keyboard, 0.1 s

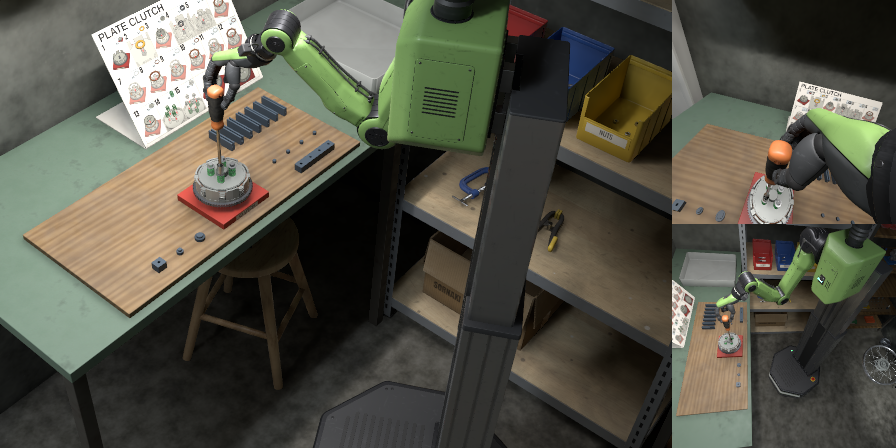R -203 1155 1589, -26 93 -24, -68 1 74, 22, tips 14 27 124, 24 65 125, 6 63 125, -10 44 55. Base. Camera 2317, 3 69 73, 100 -4 0

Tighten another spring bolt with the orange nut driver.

> x15 thumb -1 -2 1 index 0 2 1
